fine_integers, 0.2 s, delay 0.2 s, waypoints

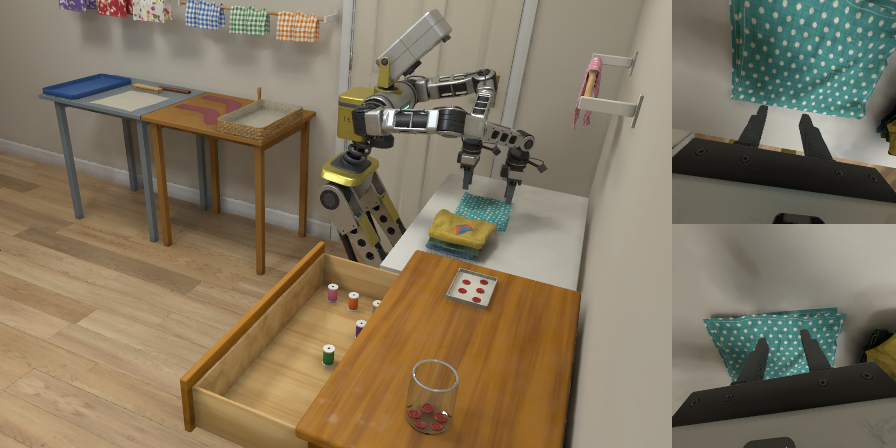R 535 -60 843, -3 0 -100, 21 -98 -1, 45. L 381 -16 845, 3 0 -100, 2 -100 0, 45. Base. Camera 714 -1946 1644, -35 81 -46, 90 42 5
53544,-5952,84350,-31216,-3245,538,4495,38146,-1610,84538,31406,240,527,4503,0,0,0

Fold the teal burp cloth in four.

53352,-4624,80259,-31423,-1190,529,4495,38231,-3878,80428,31408,136,145,4503,-2,1,0
